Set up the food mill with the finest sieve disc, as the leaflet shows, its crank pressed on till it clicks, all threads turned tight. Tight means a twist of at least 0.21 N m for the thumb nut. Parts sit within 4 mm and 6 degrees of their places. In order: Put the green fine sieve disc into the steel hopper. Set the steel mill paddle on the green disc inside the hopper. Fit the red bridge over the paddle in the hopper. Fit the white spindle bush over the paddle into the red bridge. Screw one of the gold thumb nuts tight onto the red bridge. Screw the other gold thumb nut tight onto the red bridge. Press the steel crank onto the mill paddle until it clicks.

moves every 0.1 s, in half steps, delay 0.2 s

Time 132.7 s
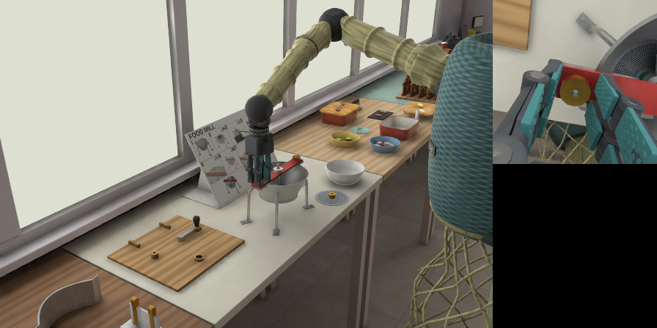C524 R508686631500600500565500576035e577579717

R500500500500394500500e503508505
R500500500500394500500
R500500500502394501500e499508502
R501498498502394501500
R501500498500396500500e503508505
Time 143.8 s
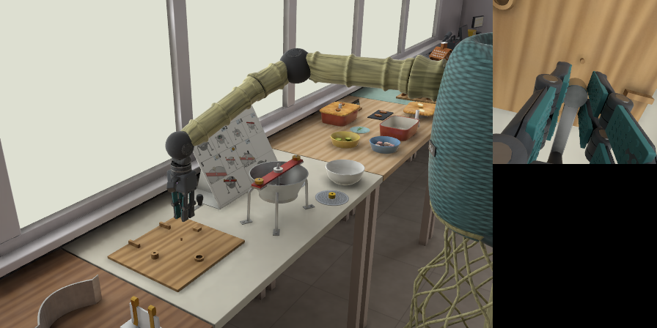C524 R449706611499600500419500559020e540605674

R569424534e545450569
R575430536e551452570
R580440539e557458572
R584446542e561462571
R588454543e564470570
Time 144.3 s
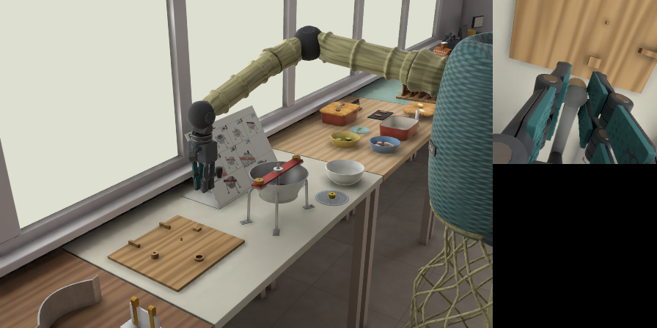C524 R466685620499600500419499559020e552590693

R590460544e566476568
R591468544501498498500e568484567
R593472547e573488566
R595478547e577492565
R595482547e580498564
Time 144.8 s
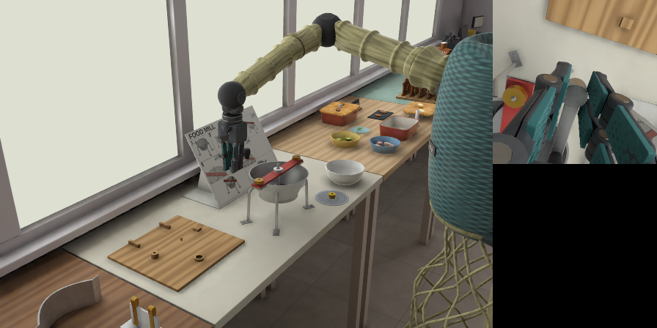C524 R487675630499600500419499558020e570582712

R595488547e581504560
R593494545e582506556
R582500540e574512548
R569502534e562516538
R549506524
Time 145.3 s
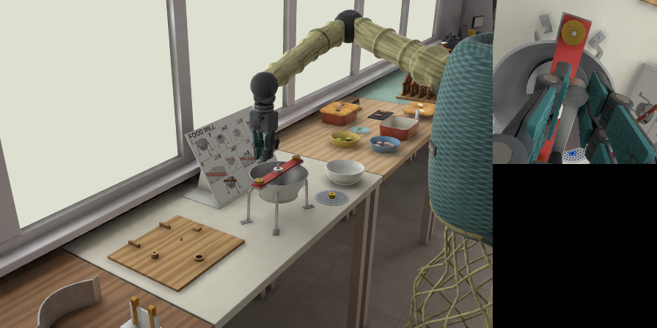C524 R514671644499600500418499558020e592582728

R533508515
R517506507
hold
R501498498
hold
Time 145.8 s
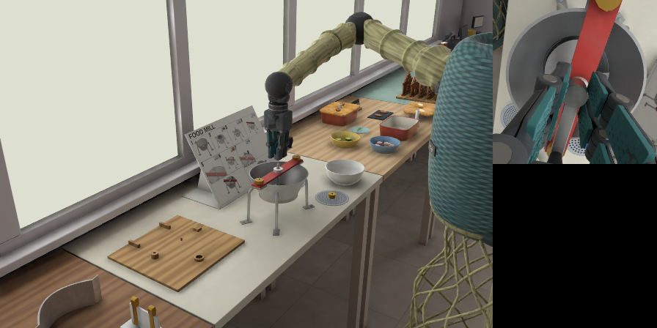C524 R524673649500600500418500558020e603585735

R500500500
R503508511
R504516522
R503524526500502500500
R504528524
R503526513
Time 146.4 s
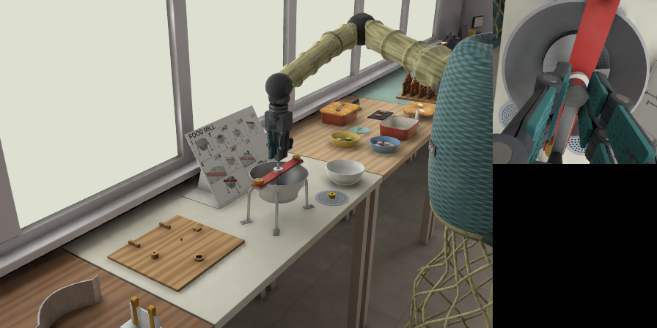C524 R525675652500600500419500558020e605586736

R501520502
R501516498
R501514498
R501514498e494512498
R501514498
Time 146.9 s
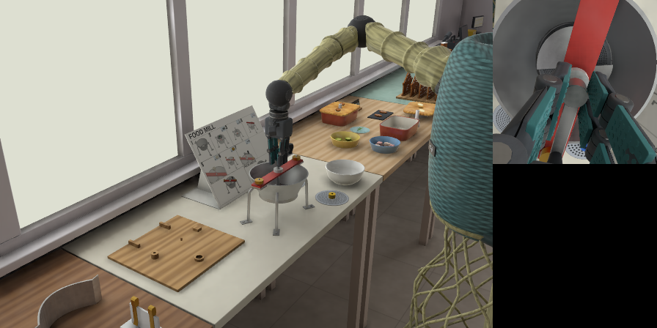C524 R525681655500600500419500559020e606588737

hold
R501502498
hold
hold
R501510498
R501516498
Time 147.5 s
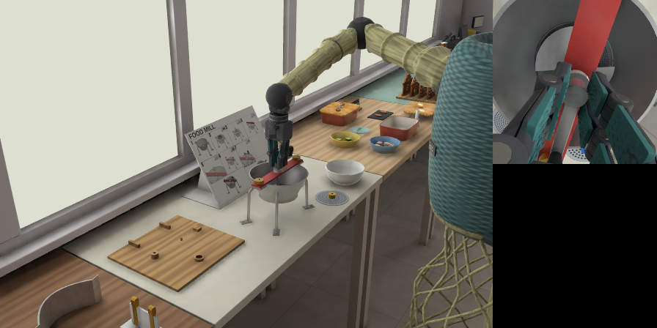C524 R525683655500600500419500559020e606590737

R501522498
R501526498
R500528500
hold
hold
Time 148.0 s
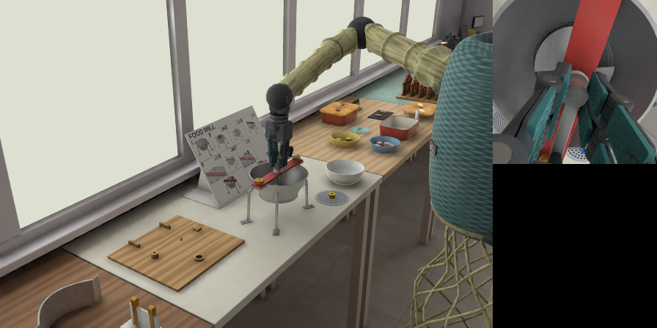C524 R525684655499600501419499559020e605590737

R501524498
R501522498
R501514498
R501506498
R501498498
R501490498
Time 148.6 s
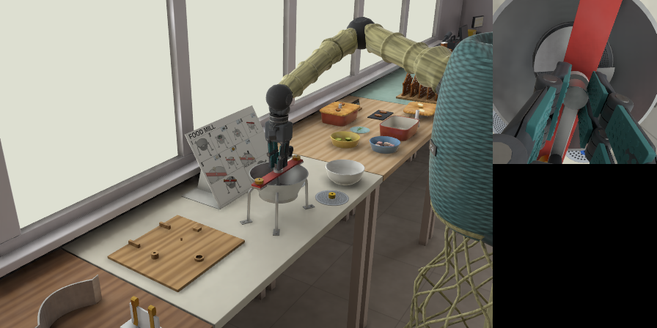C524 R525684655500600500419499559020e605590737

hold
R501492498
hold
hold
hold
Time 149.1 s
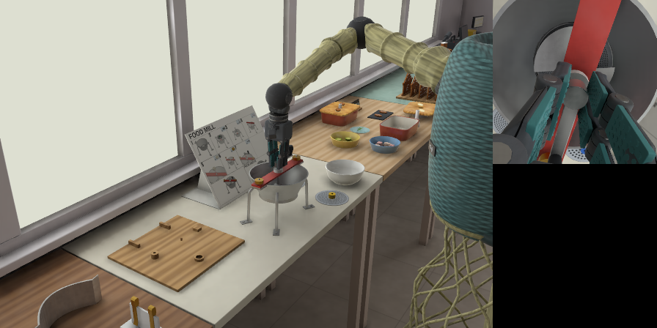C524 R525683655500600500419500559020e606589737

R501504498
R501510498500500500520
hold
hold
hold
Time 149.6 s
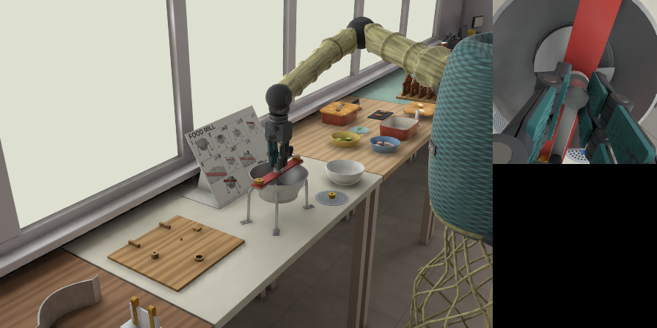C524 R525684655500600500419500559023e605589737

hold
hold
hold
R501480498
R502456499500500500540
R502432499e517486505
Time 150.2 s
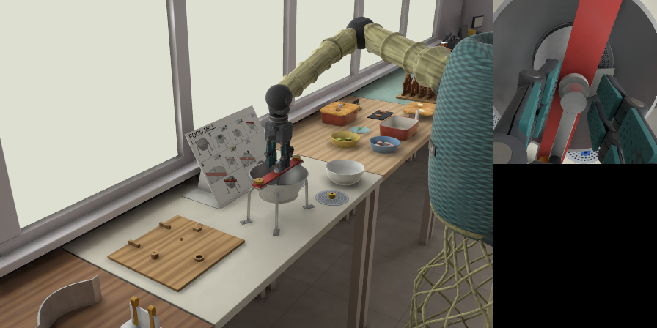C524 R525684655500600500419500559040e605589737

R501418498501500498540e515484504
R499416498501500498540
R499424498500500500529
R501438498
R502450501
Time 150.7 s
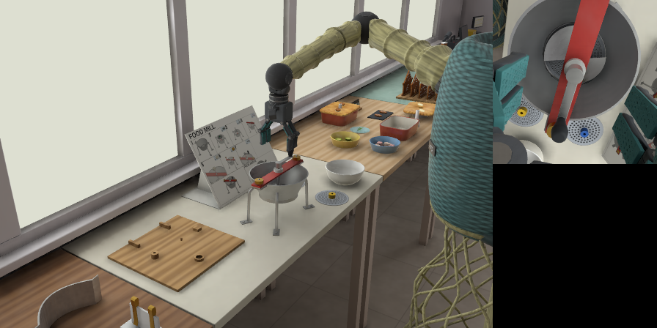C524 R525665655500600500419500559104e609585738

R500464500
R499476498
R499488498
hold
hold
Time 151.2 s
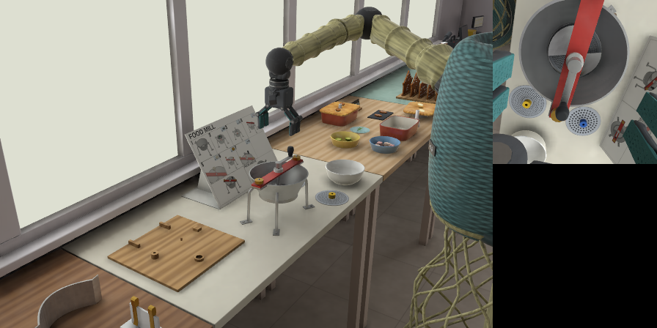C524 R525655655500600500419500558111e611581738

R502522501500500500460e499510502
R502544501500500500460e494520500
R502568501500500500460e493524502
R502582501500500500460e486526498
R502580499500500500471e486524498
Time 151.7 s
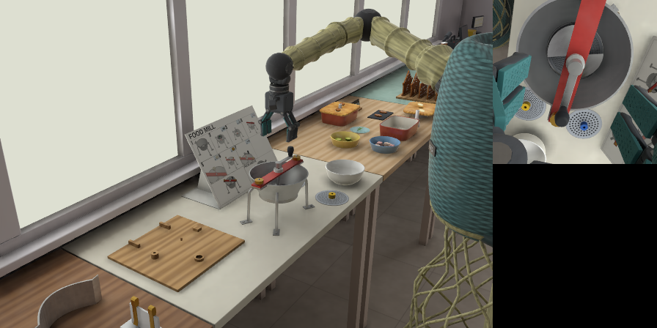C524 R525661655500600500419500559077e611583738

R501566498e485520496
R501554498e492514500
R501544498e490512497
R501532498e492510498
R500522500500500500469e494508498
